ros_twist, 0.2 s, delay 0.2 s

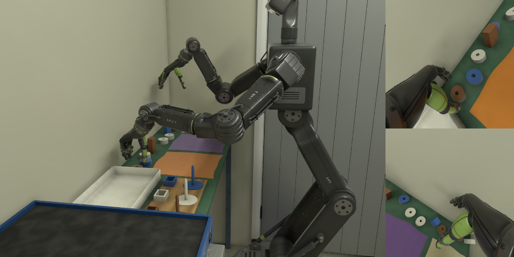R 552 -173 257, 0 0 -100, 100 0 0, 96, tips 15 -12 123, 21 106 124, 4 106 125, -13 107 122, -28 104 102. L 592 284 57, 0 -1 -100, -90 43 0, 68, tips 15 -5 124, 24 -88 125, 6 -88 125, -10 -40 66, -21 -39 60. Base. Camera 135 1478 532, 18 -94 -28, -98 -18 -2

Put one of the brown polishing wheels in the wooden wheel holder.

right_twist: {linear: {x: 0.000, y: 0.000, z: 0.000}, angular: {x: 0.00, y: 0.00, z: 0.00}}
right_gripper: {position: 0.096}
right_thumb: {thumb_x: 0.000, thumb_y: 0.000, thumb_z: 0.000}
right_index: {index_x: 0.000, index_y: 0.000, index_z: 0.000}
right_middle: {middle_x: 0.000, middle_y: 0.000, middle_z: 0.000}
right_ring: {ring_x: 0.000, ring_y: 0.000, ring_z: 0.000}
right_little: {little_x: 0.000, little_y: 0.000, little_z: 0.000}
left_twist: {linear: {x: 0.000, y: 0.000, z: -0.078}, angular: {x: 0.00, y: 0.00, z: 0.00}}
left_gripper: {position: 0.068}
left_thumb: {thumb_x: 0.000, thumb_y: 0.000, thumb_z: 0.000}
left_index: {index_x: 0.000, index_y: 0.000, index_z: 0.000}
left_middle: {middle_x: 0.000, middle_y: 0.000, middle_z: 0.000}
left_ring: {ring_x: 0.000, ring_y: 0.000, ring_z: 0.000}
left_little: {little_x: 0.000, little_y: 0.000, little_z: 0.000}
cmd_vel: {linear: {x: 0.000, y: 0.000}, angular: {z: 0.00}}
